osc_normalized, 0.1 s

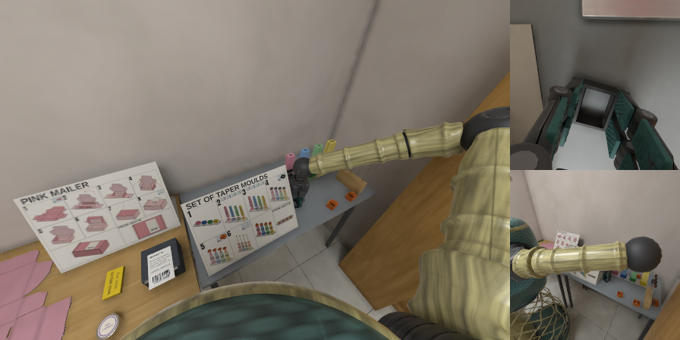R 629 -288 24, 0 0 -100, 5 -100 0, 37. Base. Camera 133 -13 720, 73 -11 -67, -15 -99 0

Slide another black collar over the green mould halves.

[0.000, 0.000, 0.000, 0.000, 0.000, 0.000, 0.45, 0.000, 0.000, 0.000]
